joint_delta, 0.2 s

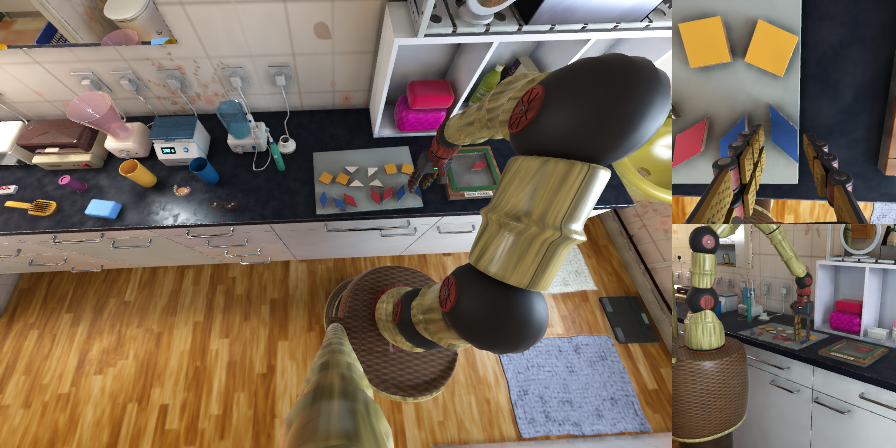R joints 10 6 37 100 0 37 -23, 514 -85 51, 0 0 -100, 22 -98 0, 43. Torso joints 247. Camera 33 195 812, 36 3 -93, 9 -100 0

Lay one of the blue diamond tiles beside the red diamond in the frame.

R500504502498500497501500
